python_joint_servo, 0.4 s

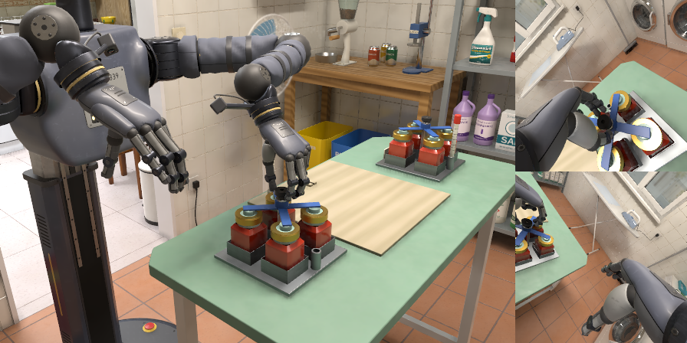R joints 78 59 -48 120 -103 91 -145, 489 -224 287, 1 0 -100, 94 34 0, 96, tips 15 -12 123, 21 106 124, 4 106 125, -13 107 122, -28 104 102. L joints 93 39 -94 116 57 -72 70, 528 83 156, 0 0 -100, -98 22 0, 36, tips 15 -22 125, 24 -73 125, 6 -72 126, -10 -40 66, -21 -39 59. Torso joints 688. Base. Camera 990 -634 557, -54 74 -39, 81 59 -1
right.servo_j([1.353, 1.025, -0.836, 2.095, -1.801, 1.585, -2.527])
right.gripper.move(0.096)
right.move_thumb(0.015, -0.012, 0.123)
right.move_index(0.021, 0.106, 0.124)
right.move_middle(0.004, 0.106, 0.125)
right.move_ring(-0.013, 0.107, 0.122)
right.move_little(-0.028, 0.104, 0.102)
left.servo_j([1.630, 0.680, -1.634, 2.019, 1.002, -1.264, 1.224])
left.gripper.move(0.036)
left.move_thumb(0.015, -0.022, 0.125)
left.move_index(0.024, -0.073, 0.125)
left.move_middle(0.006, -0.072, 0.126)
left.move_ring(-0.010, -0.040, 0.066)
left.move_little(-0.021, -0.039, 0.059)
torso.move(0.688)
base.move(0.000, 0.000, 0.000)

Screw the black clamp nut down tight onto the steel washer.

right.servo_j([1.352, 1.023, -0.838, 2.098, -1.804, 1.585, -2.524])
left.servo_j([1.619, 0.461, -1.622, 1.921, 0.994, -1.753, 1.895])
left.gripper.move(0.025)
left.move_thumb(0.015, -0.027, 0.124)
left.move_index(0.024, -0.068, 0.125)
left.move_middle(0.006, -0.066, 0.126)
torso.move(0.689)
